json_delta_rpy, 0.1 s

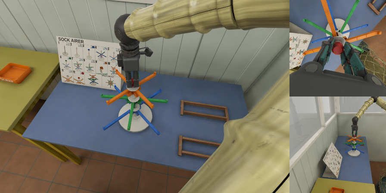R 694 -143 1061, 0 0 -100, -94 -35 0, 31. Camera 273 -302 1552, 58 14 -80, 25 -97 1

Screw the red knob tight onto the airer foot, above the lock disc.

{"arm": {"position": {"x": -0.9, "y": 0.4, "z": 0.0}, "rotation": {"roll": -0.4, "pitch": 0.2, "yaw": -0.1}, "grip": 0.39}}
